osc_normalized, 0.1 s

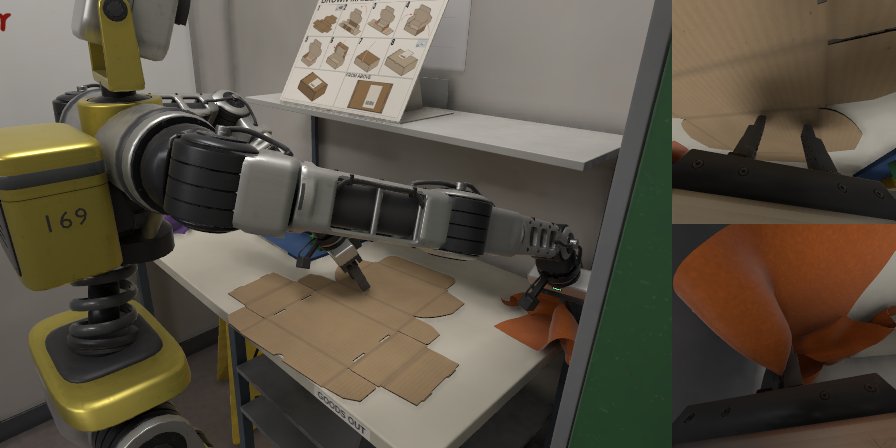R 689 -387 41, 53 -12 -84, 3 99 -13, 2. L 496 10 18, 46 -18 -87, 35 94 -1, 50. Base. Camera -172 -666 550, 61 69 -39, 75 -66 0

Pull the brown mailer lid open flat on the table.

[-0.018, 0.069, 0.047, 0.038, -0.029, 0.022, 0.97, -0.011, 0.005, 0.001, 0.002, 0.002, -0.032, 0.09, 0.000, 0.000, 0.000]
